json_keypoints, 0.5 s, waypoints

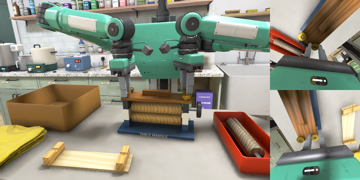R 543 -116 145, -1 0 -100, 99 -13 -1, 25. L 510 92 148, 0 0 -100, -90 -44 0, 25. Base. Camera 1138 32 334, -94 -18 -29, -17 98 -5
{"right": {"points": [544.9, -116.6, 265.2, 521.0, -113.2, 145.5, 565.4, -119.2, 144.9]}, "left": {"points": [510.1, 91.9, 267.7, 490.1, 81.9, 147.7, 530.4, 101.5, 147.7]}, "base": [0.0, 0.0, 0.000]}

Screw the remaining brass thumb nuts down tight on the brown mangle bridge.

{"right": {"points": [545.4, -115.7, 265.3, 515.9, -111.8, 145.7, 571.2, -118.8, 144.9]}, "left": {"points": [510.7, 92.4, 267.1, 486.0, 79.2, 147.1, 535.3, 105.4, 147.0]}, "base": [0.0, -0.1, 0.000]}
